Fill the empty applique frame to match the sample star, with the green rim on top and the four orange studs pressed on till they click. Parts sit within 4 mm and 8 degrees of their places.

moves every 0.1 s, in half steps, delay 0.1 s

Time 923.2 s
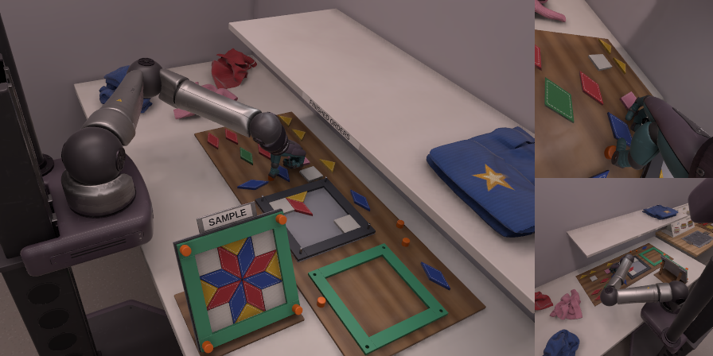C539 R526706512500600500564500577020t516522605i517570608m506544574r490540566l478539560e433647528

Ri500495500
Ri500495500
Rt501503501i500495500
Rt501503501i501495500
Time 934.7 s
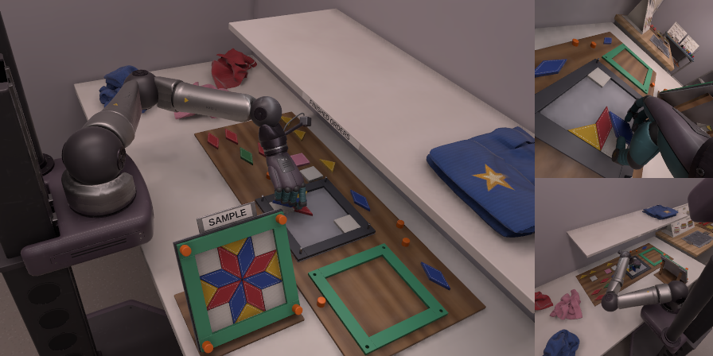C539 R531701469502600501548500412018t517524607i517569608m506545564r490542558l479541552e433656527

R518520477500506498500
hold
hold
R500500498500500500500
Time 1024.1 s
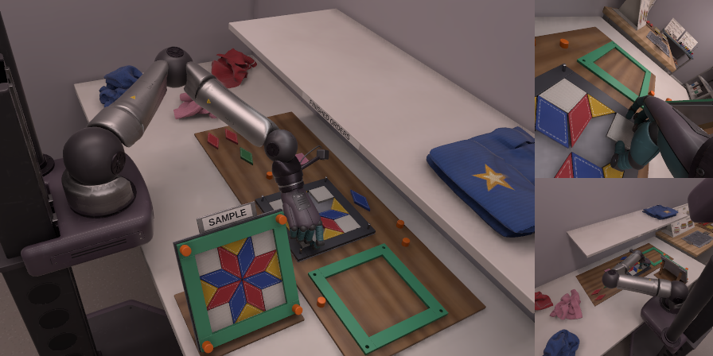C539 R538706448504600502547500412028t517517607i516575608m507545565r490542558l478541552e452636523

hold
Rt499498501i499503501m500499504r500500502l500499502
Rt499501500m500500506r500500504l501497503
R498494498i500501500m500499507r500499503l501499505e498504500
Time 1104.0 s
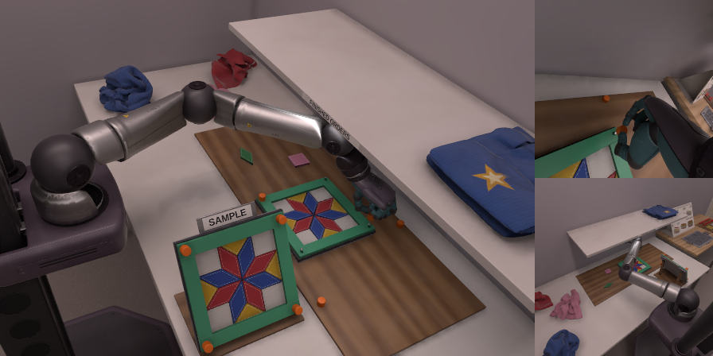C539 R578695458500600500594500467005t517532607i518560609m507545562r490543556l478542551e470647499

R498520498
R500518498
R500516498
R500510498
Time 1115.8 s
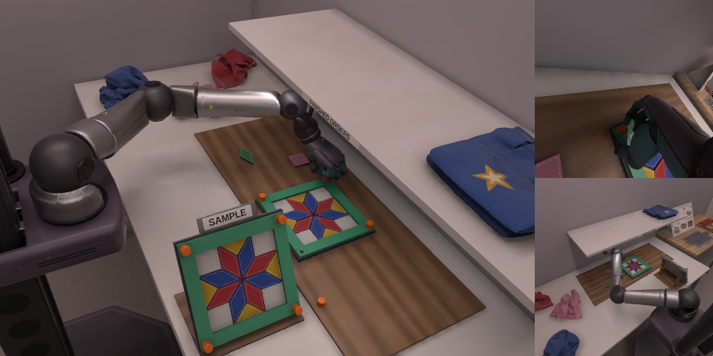C539 R555701501501600500592499461005t517532605i518561608m506545563r490543556l478542551e440657516

R500528498
hold
R497504496
R497500496
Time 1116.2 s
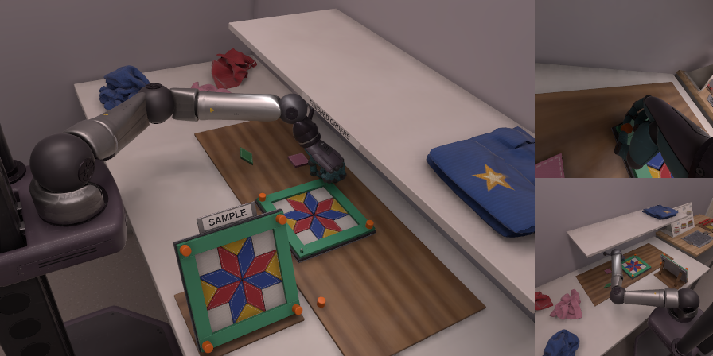C539 R555704501500600500592500461004t517533605i518559607m506545563r490543556l478542551e440658515

R497488496
R499478496
R499474496
R499478496
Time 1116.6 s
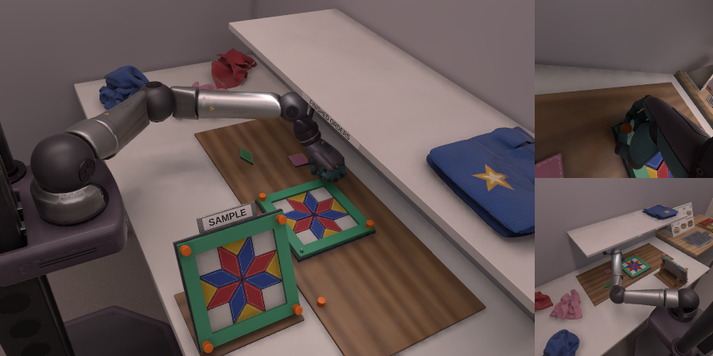C539 R555702501500600500592500461004t517533606i518559608m506545563r490543556l478542551e440656516

R500486498
hold
hold
hold
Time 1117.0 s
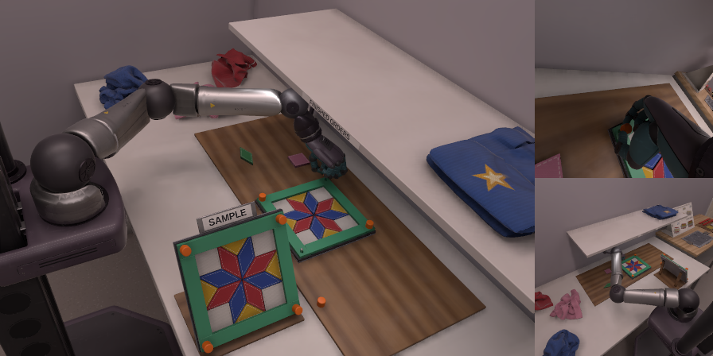C539 R555700501500600500592500461004t517533606i518559608m506545563r490543556l478542551e441656516

R497502496
R497504496
R497512496
R500520498e502514498
R500526498e501522496
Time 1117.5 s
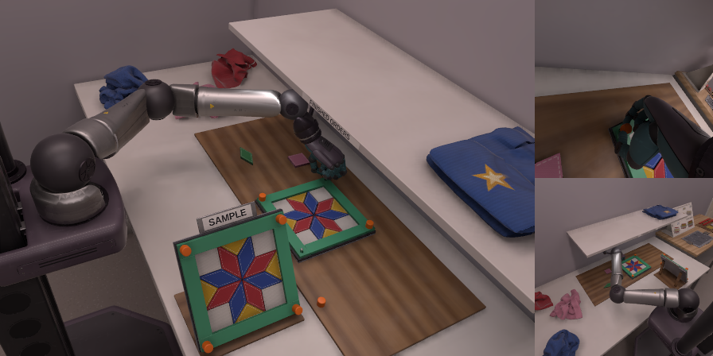C539 R555702501500600500592500461004t517533606i518559607m506545563r490543556l478542551e440656516

R500528498i502488495
R500522498
R500518498
hold
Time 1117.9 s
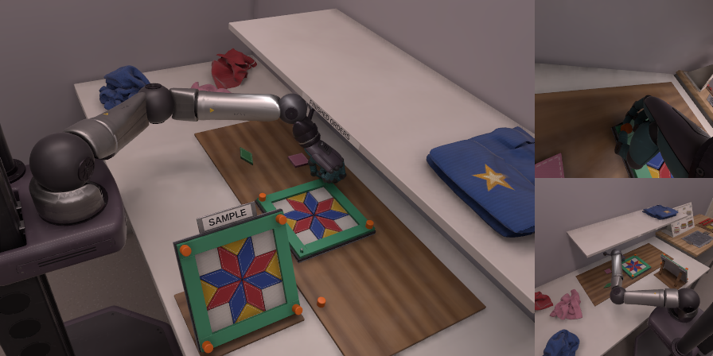C539 R555704501501600500592499461004t517534605i518559607m506545563r490543556l478542551e440658515

R500516498
R498512498
R498506498
R497492496
R499478496t501511495i502488494
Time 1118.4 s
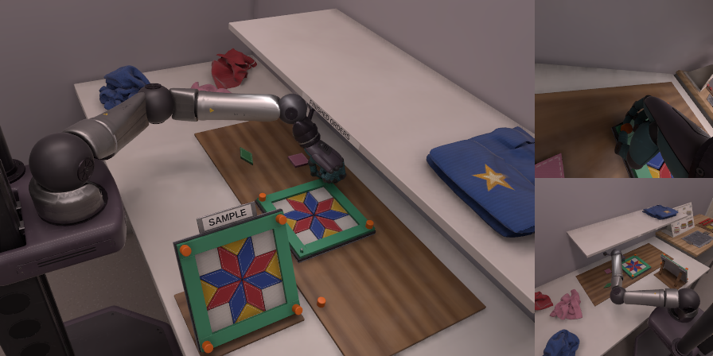C539 R555704501501600500592500461004t517534605i518559607m506545563r490543556l478542551e440658515

R499472496
R499472496
hold
hold
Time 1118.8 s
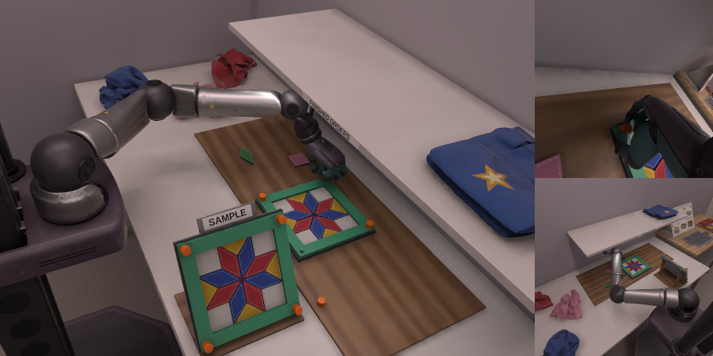C539 R555701501500600500592500461004t517533606i518559608m506545563r490543556l478542551e441655516

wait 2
R498500498
R498504498
R498514498e500516498
R500524498
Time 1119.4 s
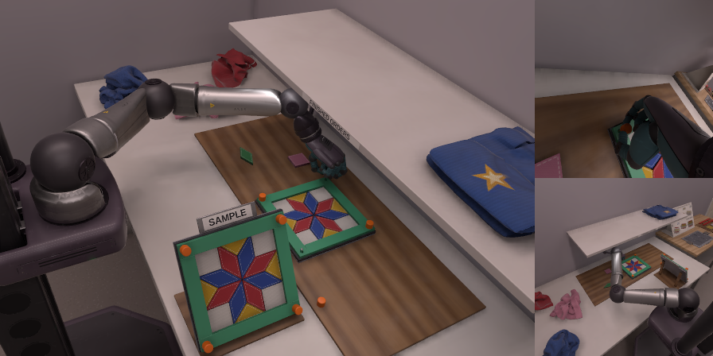C539 R555701501500600500592500461004t517533606i518559608m506545563r490543556l478542551e440656516

R500532498
R499534496
R499526496
R499524496
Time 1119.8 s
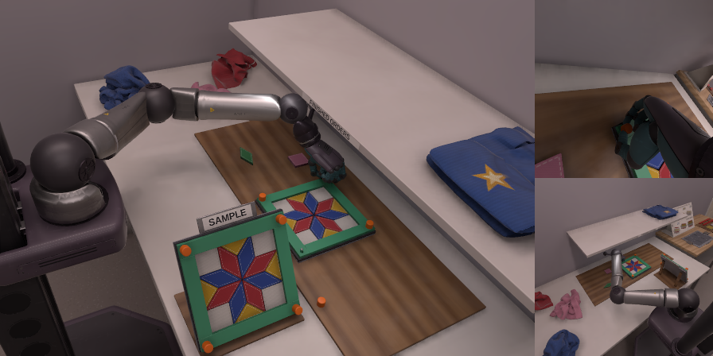C539 R555704501500600500592500461004t517534605i518559607m506545563r490543556l478542551e440658516

hold
hold
R498516498
R498510498
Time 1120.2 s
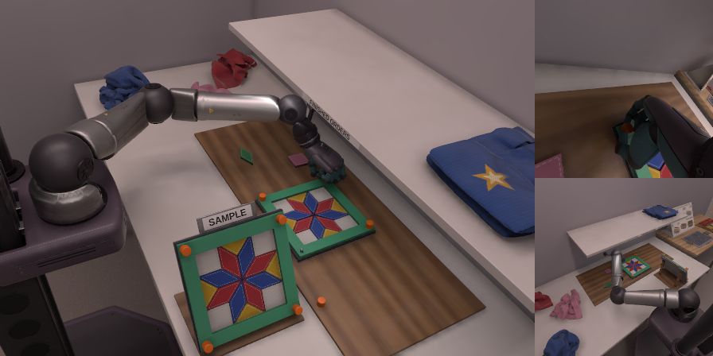C539 R555705501501600500592499461003t517534604i518559606m506545563r490543556l478542551e440658515

R498494498
R498480498e504488501
R499474496e504488501
R499472496e504494499
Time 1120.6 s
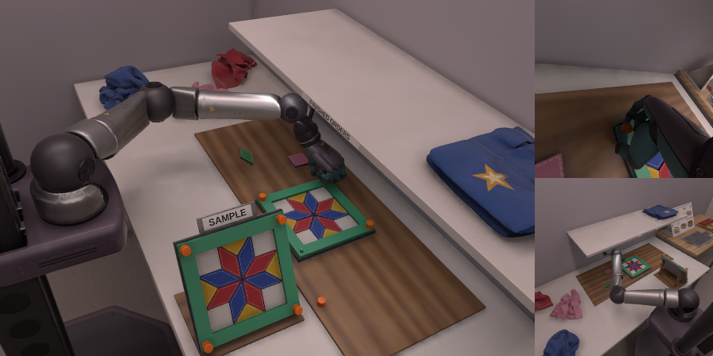C539 R555703501500600500592500461003t517534605i518559607m506545563r490543556l478542551e441657516

R497480496e502496500
hold
hold
hold
hold
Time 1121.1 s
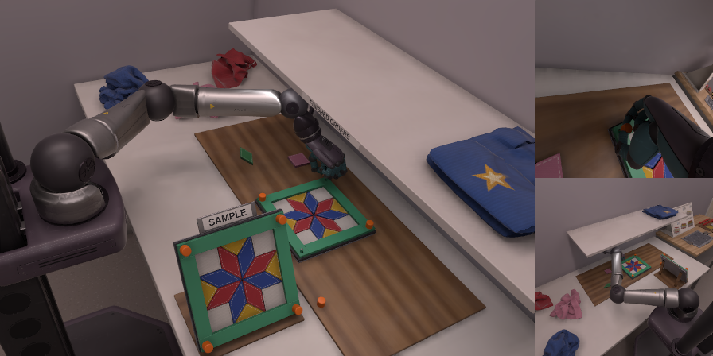C539 R555701501500600500592500461003t517534605i518559607m506545563r490543556l478542551e441656516

R500500498
R500502498
R500506498
R500508498
R500510498
R500508498
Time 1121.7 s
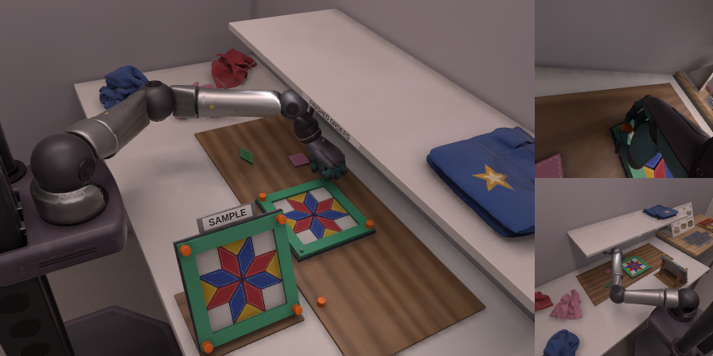C539 R555701501500600500592500461003t517534605i518559607m506545563r490543556l478542551e441657516

R498508498
hold
hold
R500500498
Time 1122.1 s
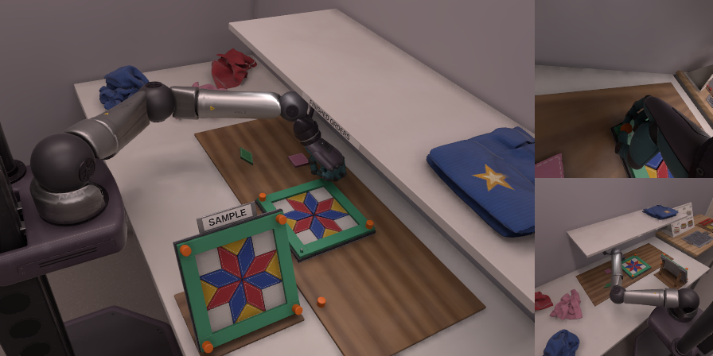C539 R555703501500600500592500461003t517534605i518559607m506545563r490543556l478542551e440657516

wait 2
R499500496
hold
R500502498
R500502498t501508496i502490495
Rt500503499i500496499
Rt500499500i500501500
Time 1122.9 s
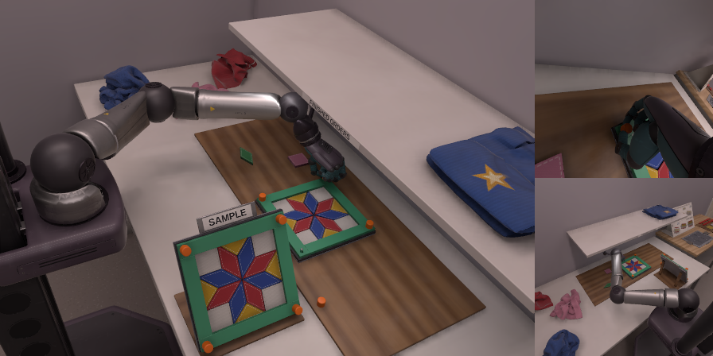C539 R555704501500600500592500461003t517534606i518559608m506545563r490543556l478542551e440658516

Rt500496500i500503499
Rt500495500i500504499
hold
Rt500499500i499503500m500499502r500499502l500499501
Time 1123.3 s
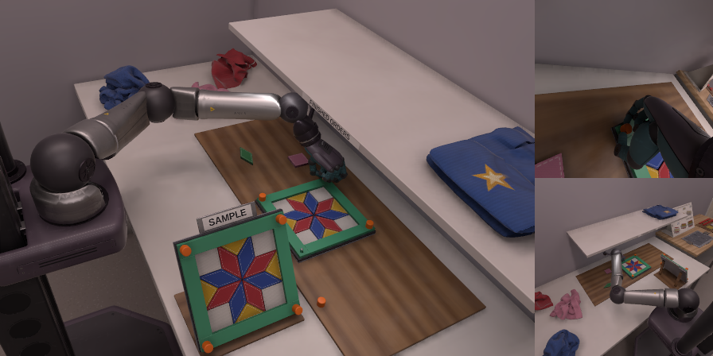C539 R555704501500600500592500461009t517530606i518563607m506545563r490543556l478542551e440658516

Rm500499506r500498504l500498504
Rt500500501m500498507l501498506
Rm500499507r500499506l500500504
R498496498t500499500m500500505l500500502
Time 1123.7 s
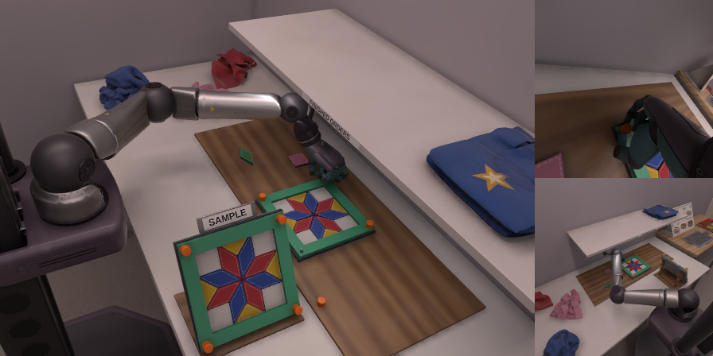C539 R555704501500600500592500461010t517529606i517565607m506543569r490541560l478540555e440658516

R497490496m500501504r500500504l500500502
R499486496
R499484494r500500502
R499484496l500500502
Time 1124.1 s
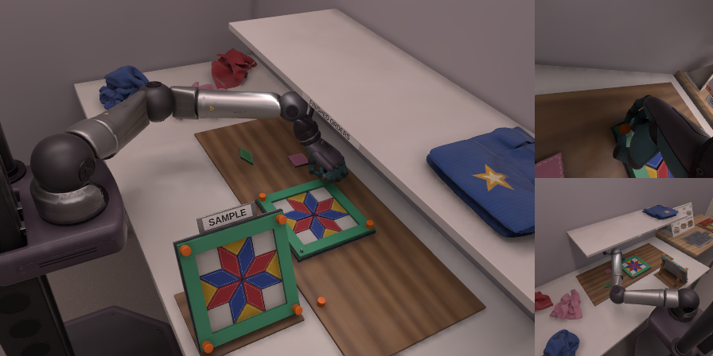C539 R555702501500600500592500461012t517528606i517566607m506544574r490541564l478540557e440657516

R499486496
Rr500499501
R499494496l501499501
hold
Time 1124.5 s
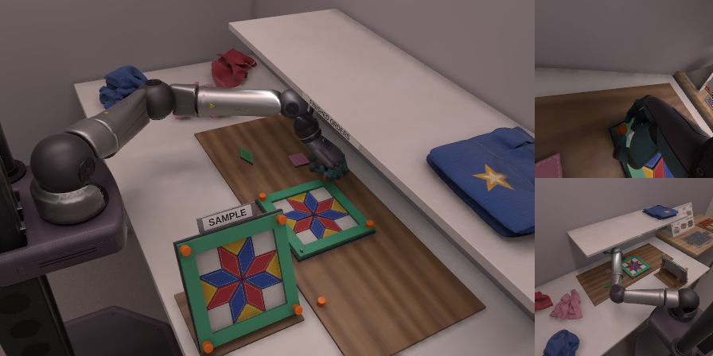C539 R555701501500600500592500461012t517528606i517566607m506544574r490541565l478540559e440656516

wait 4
R500500498
Rt500505500i500495500
hold
hold
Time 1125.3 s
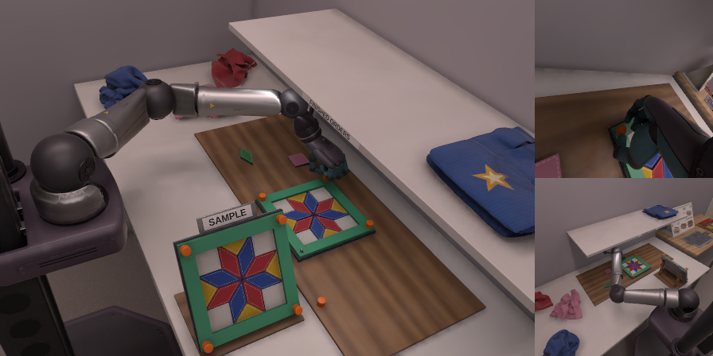C539 R555700501500600500592500461011t517529606i518565607m506544574r490540566l479539560e441656516

Ri500495500
Rt500501500
Rt500497500i500499500
Rt501505497i501494496m500500499r500501499l500500499
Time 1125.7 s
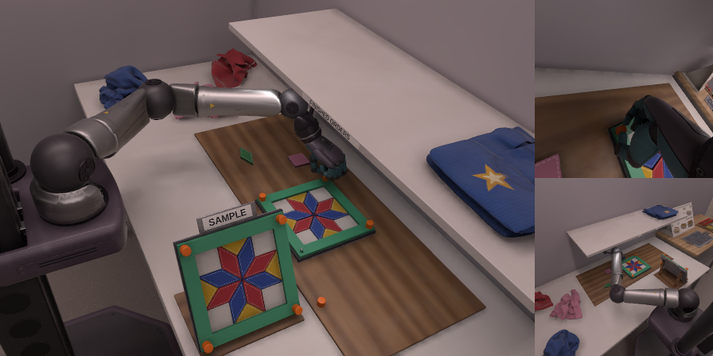C539 R555700501500600500592500461005t517532606i518560608m507544574r490540566l479539560e441656516

Rt502513493i503487492m500500497r500500497l500500497
Rt503518491i504483489l501500497
Rt502513493m500500497r500500497
Rt501511495i501488493m500500497r500500497l501501497
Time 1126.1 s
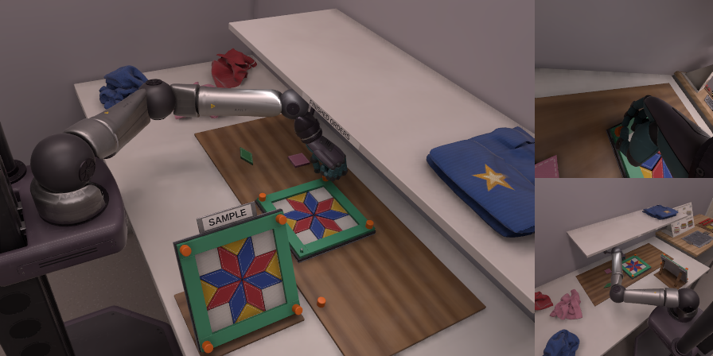C539 R555701501500600500592500461000t519541602i520552604m507544571r490540563l479539557e441656516

Rm500500497r500500497
Rt499498504i499499503m500500505r500500504l499500503
Rt499500504i499499503
Rt499501503
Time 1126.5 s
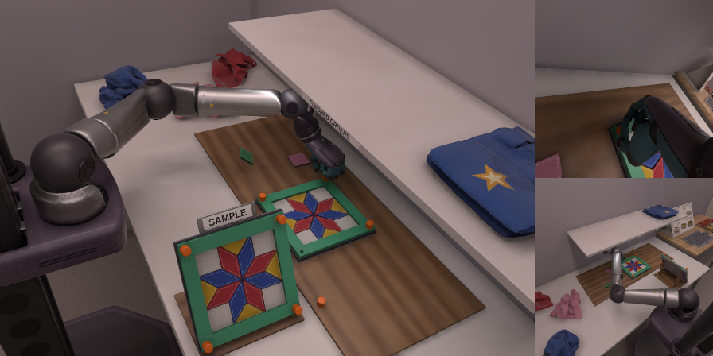C539 R555700501500600500592500461000t518541603i520552606m507544569r491540562l479540555e441656516

hold
Rt500501500i500497499m500500499r500501499l501500500
R500500498i501497498m500500497r500500497l501500498
hold
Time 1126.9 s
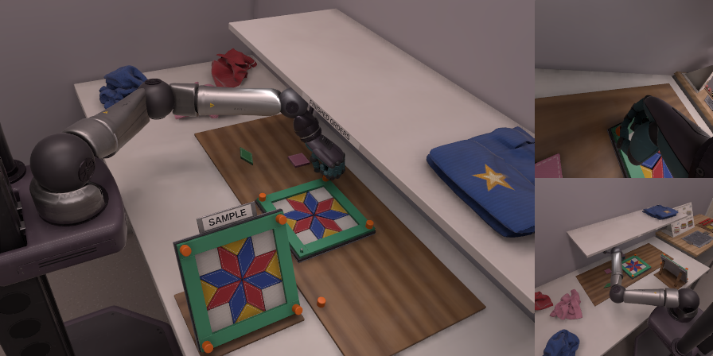C539 R555700501500600500592500461000t517541606i519552608m507544574r490540566l478539559e440655516

Rm500500497r500500497l500500497
Rt500500499m500500497l500501498
Ri500498499r499501498
Rm500500498l500501499
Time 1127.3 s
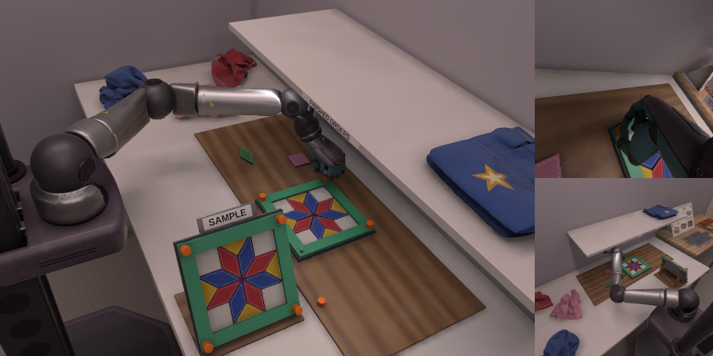C539 R555700501500600500592500461000t517540605i520552608m507544570r491540562l479540556e441655516

R495498497
R493498495
hold
Rr500500499
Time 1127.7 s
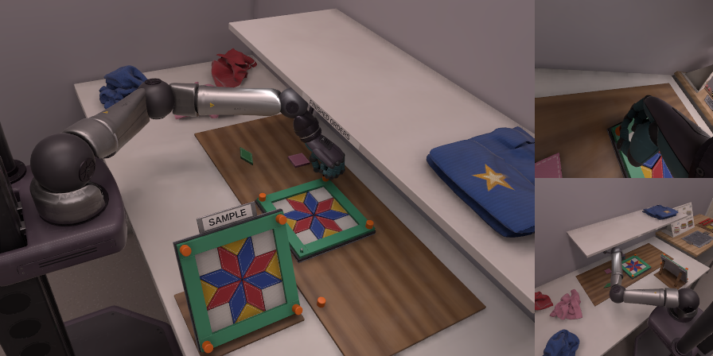C539 R555700501500600500592500461000t517540605i519551608m507544568r490541561l478540555e440655516

R497504496
R497510496
R498518498
R498524498500500500500
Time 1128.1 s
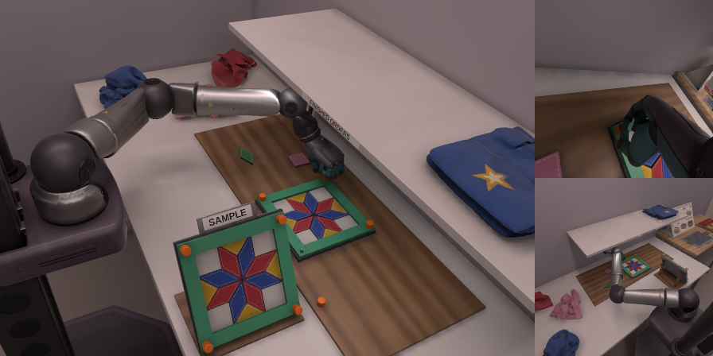C539 R554700500500600500592500461000t517540605i519551607m507544568r490541561l478540555e440655516

R498530498i500499500
R498532498t501504499i501497499
R498534498t502509497i502493497m500500499r500501499l500500499
Rt502512495i502490495m500500497r500501498l500500498
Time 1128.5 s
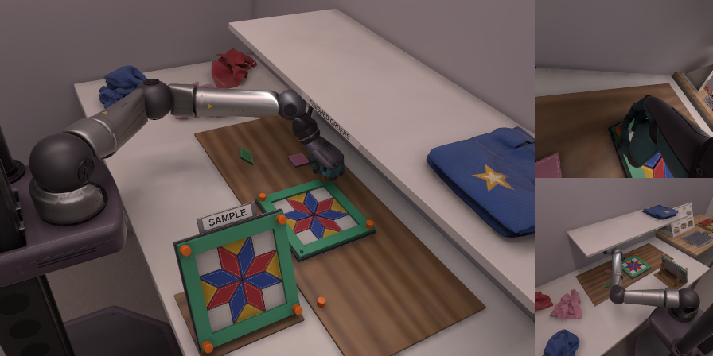C539 R555701500502600500592499461000t517540604i520551605m507544568r490541561l478540555e440656516

Ri502490496r500501497l500501498
Rt502512496m500500497l501501498
R496526499m500501498r500501498l500501498
R498520498
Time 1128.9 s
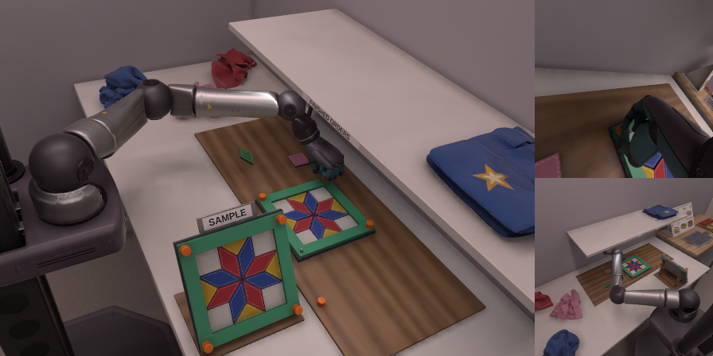C539 R555701501502600500592498461000t517540603i520551604m507544565r490542558l478541553e440656516

R500508498m500501498r500501498e504508497
R500498498
R502494498
R500492498
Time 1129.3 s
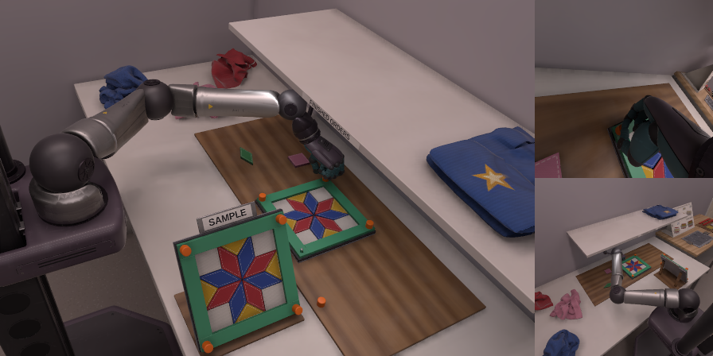C539 R555701501501600500592499461000t517540605i519551606m507545563r490543556l478542551e440656516

R500492498t502504498i501498498m500499503r500499502l501500501
Rt501494500i499509500m500499504r500499503l501498505
Rt501489500i498514501m499499510r500499506l501498507
Rt500489501i498513501m499500509r500499505
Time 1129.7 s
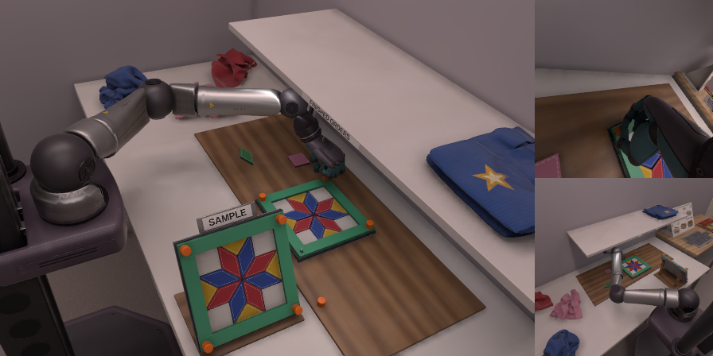C539 R555700501500600500592500461000t518539605i519555606m507544566r490542558l479540554e440655516

Rt500492501l500499504
Rr500500502l500500502
Rm500500501r500500502l500500501
Rr500500502
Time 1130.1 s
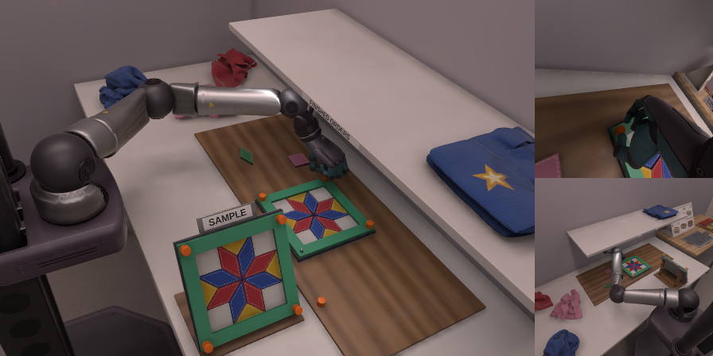C539 R555700501500600500592500461011t518529606i518565608m506544574r490541564l478539559e440655516

Rr500500502
hold
Rr500499501
Rr500499501
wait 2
R500502498
R500504498
R500506498
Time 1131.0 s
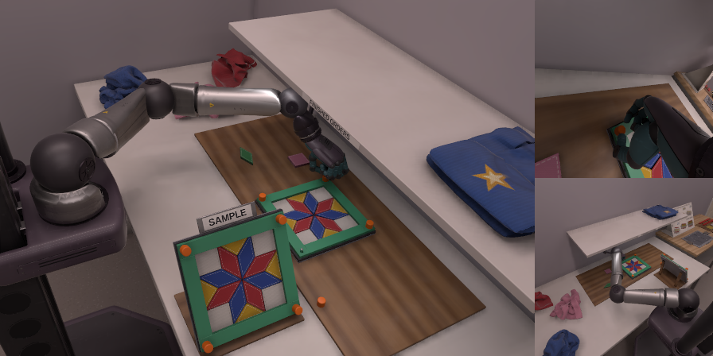C539 R555700501500600500592500461011t518529606i518566608m506544574r490540566l478539559e440655516

R500506498
R500504498
hold
hold
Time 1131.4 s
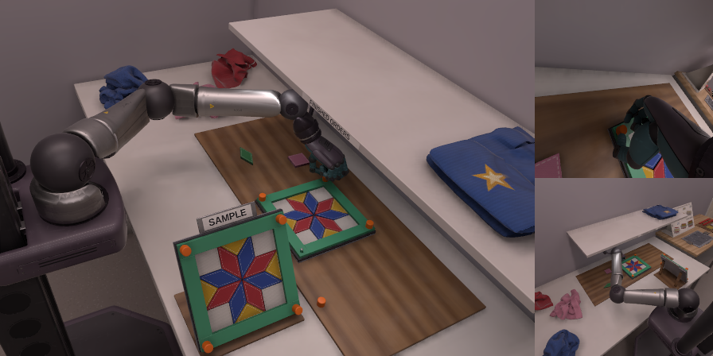C539 R555701501500600500592500461011t518529606i518566608m506544574r490540566l478539559e440656516

Rt499505500i500495500
hold
Rt500504500
Rt501500500i500495500
R499500496t501497500i501495500
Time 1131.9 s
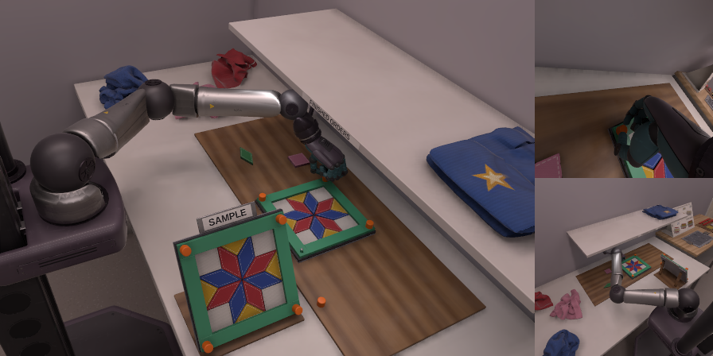C539 R555701501500600500592500461005t517532607i518561608m506544574r490540566l478539559e440656516

Rt500498500i500499500
Rt500503498i501496497m500500499r500500499l501500499
Rt500509496i501493495m500500497r500500497l501500497
Rt501511495i502491494
Rt501510495m500500497r500500497
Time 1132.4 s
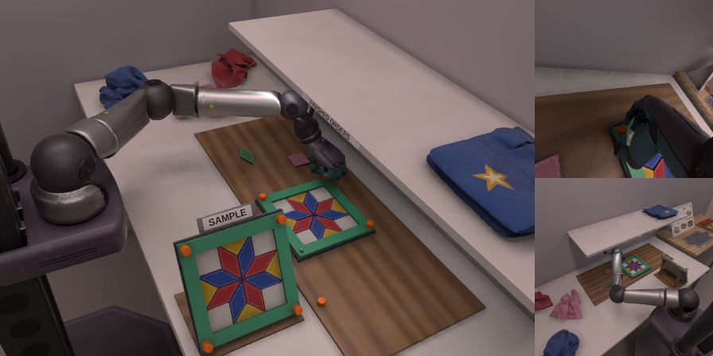C539 R555701501500600500592500461005t518532606i518560608m506544572r490540564l479539557e440656516

Rt501511495i502488494m500500497r500500497l500500498
R500498498m500500497l500500498
R500496498m500500497r500500497l500501498
hold
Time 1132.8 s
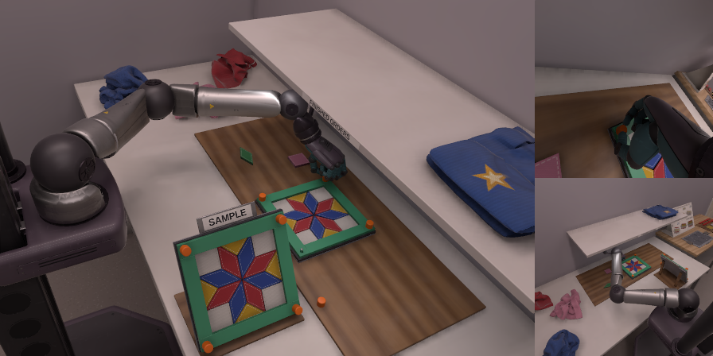C539 R555701501500600500592500461005t518532606i518560608m506544569r490540561l479539555e440656516

R500496498m500500497r500501497l500501498
hold
Rm500500497r500501498l500501498
hold
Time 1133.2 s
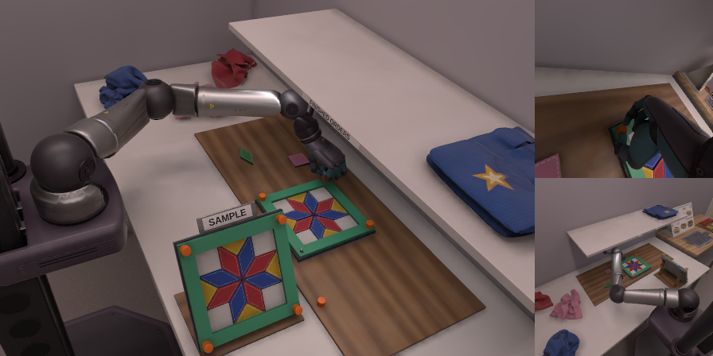C539 R555701501500600500592500461005t517532607i518560608m506544565r490541558l478541553e440656516

Rm500501498r499501498l500501498
hold
Rt501510495i502490494m500501499
Rt500504498i501495498r500500501l500500501
Rt500499500i500501500m500499501
Rt500497500i500503500
Rt500495500i499505500
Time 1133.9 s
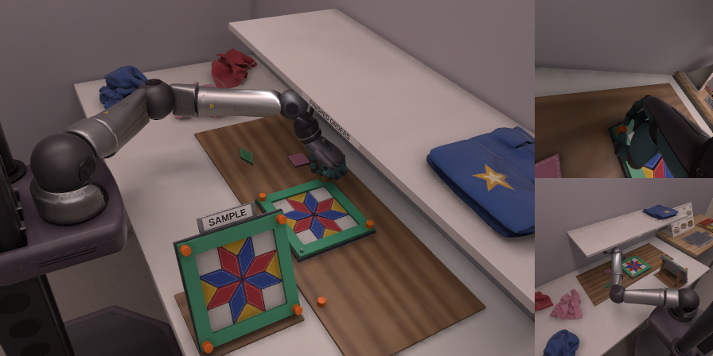C539 R555701501500600500592500461005t517532607i518560609m506545563r490541557l478542552e440656516

Rt500497500i499506500m500500503r500500502l501499502
Rm500500506l501498503
Ri500501499m500500506r500499506l501498505
Rm500500506
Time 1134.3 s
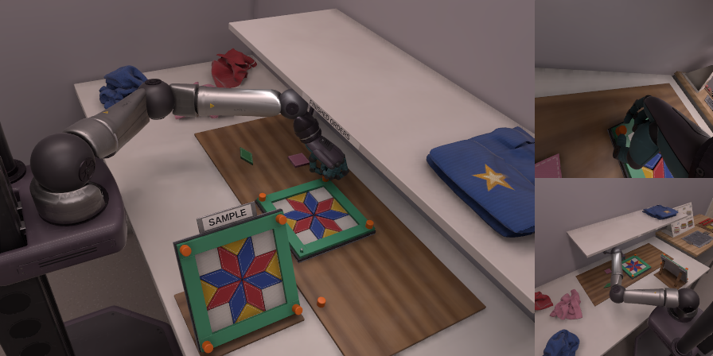C539 R555701501500600500592500461012t517528607i517566609m506544567r490541559l478541554e440656516

R498496498m500500504r500500504l500499504
R497490496t500501500m500500503r500500502l500500502
R498482490r500500502l500500502
R497472482500504500500m500500501r500500502
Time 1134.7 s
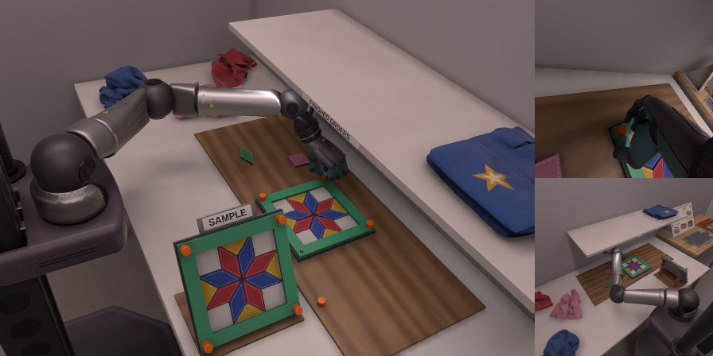C539 R555700501500600500592500461011t517528607i517566608m506544573r490540564l478539558e440655516

R495474456500512500500e506492499
R490478427498520502500r500500501e510500496
R487488397498528502500e515508493
R484494379496534503500e523510490
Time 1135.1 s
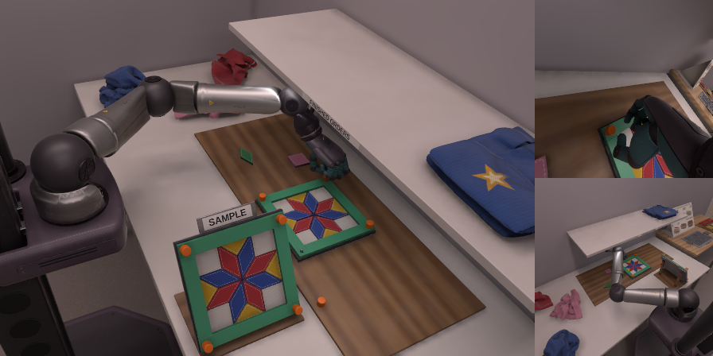C539 R554696493500600499589500454011t517529607i517566608m506543574r490540566l478539559e442654516

R482498367496536503500e523506490
R482498363496538503500e530506487
R483498361496538503500e536504484
R484498363496538503500e545508478
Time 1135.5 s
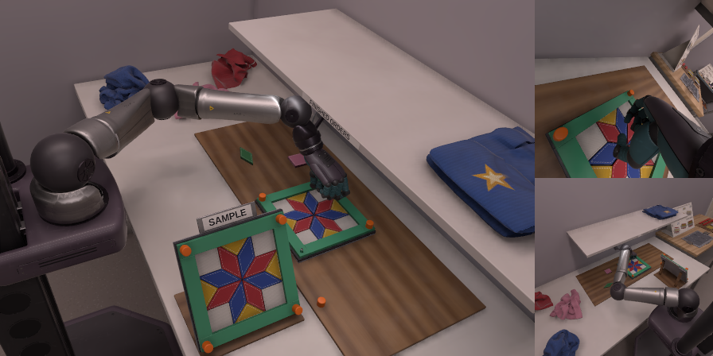C539 R551696471498600498577500436010t517529607i517566608m506543574r490540566l478539559e446655514

R483500361496538503500e547508476
R481500361496538503500e554506471
R481498361498538502500e557508466
R482498363498538502500e561508462
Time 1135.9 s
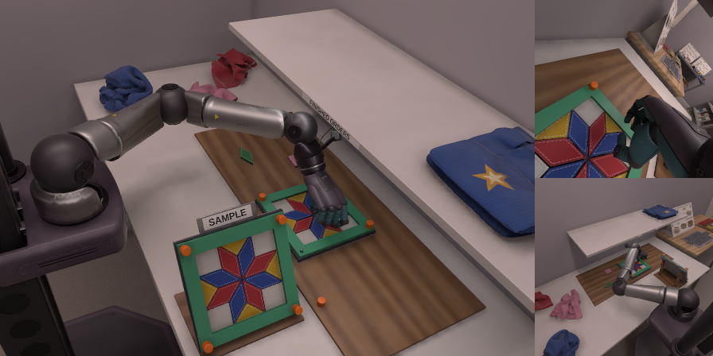C539 R549696450496600497563500422010t517529607i517566608m506543574r490540566l478539559e453656510

R484498363499538504500e568504454
R484500363497538505500e569502450
R484504363499538504500e570504444
R482510367498538502500e567508440
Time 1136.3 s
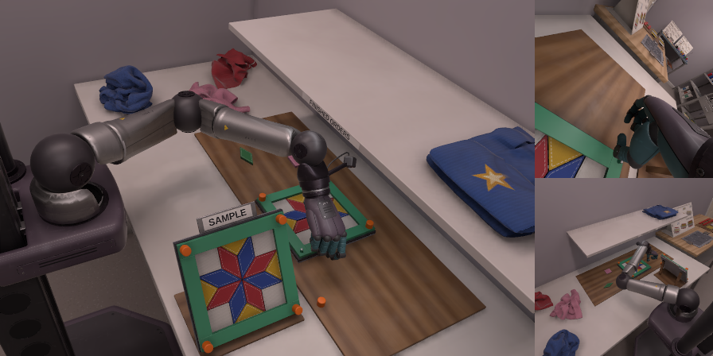C539 R546696424493600497541500409010t517529607i517566608m506543574r490540566l478539559e467656501

R485518383498532502500e559514442
R486528405498526502500
R492528437498518502500
R494522464
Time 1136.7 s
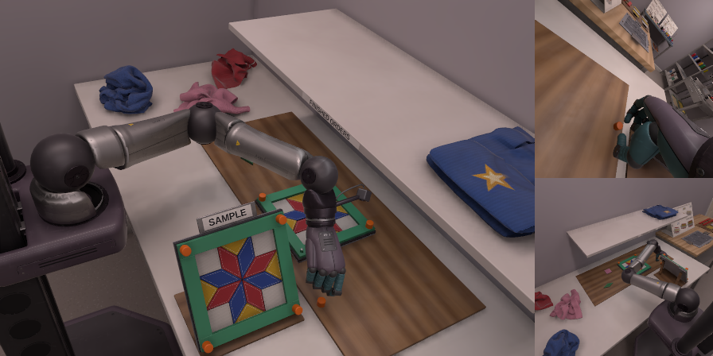C539 R543699405491600498524500403010t517529607i517566608m506543574r490540566l478539559e475658492

R498512486
hold
hold
hold
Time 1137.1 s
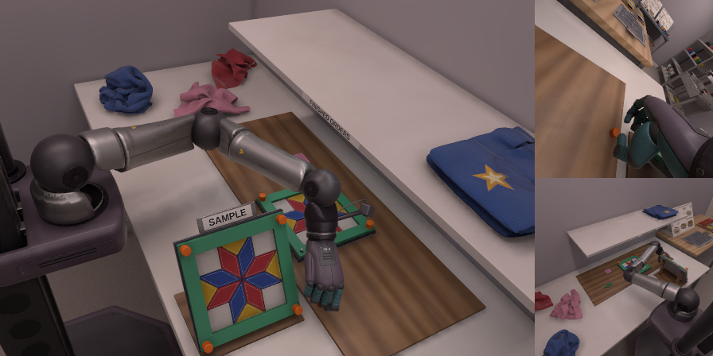C539 R543701402490600498521500402010t517529607i517566608m506543574r490540566l478539559e476659491

hold
hold
R498498500
hold
hold
R498500500
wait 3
R500500500
R500504502
